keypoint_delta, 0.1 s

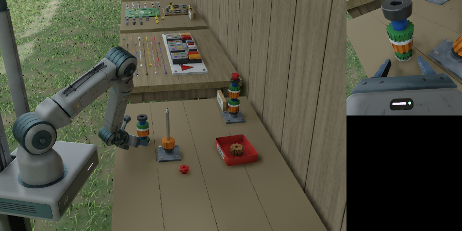R -188 975 1642, 43 57 70, 85 0 -53, 76. Base. Camera 1006, -1 46 89, 100 3 0

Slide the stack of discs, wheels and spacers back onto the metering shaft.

R510506516 B500500500
